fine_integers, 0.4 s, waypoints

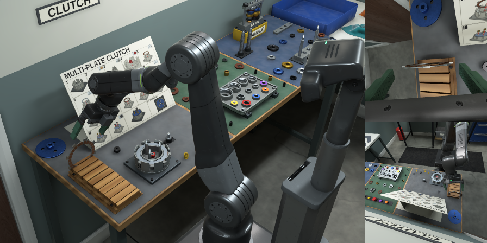R 583 101 1010, 33 36 -87, 2 -92 -38, 110. Base. Camera -395 713 1945, 53 -58 -62, -73 -69 2
58268,10082,100990,-27118,683,-4715,11000,0,0,0

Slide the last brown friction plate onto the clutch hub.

58331,11615,97023,-27087,754,-4701,11000,4,-5,0
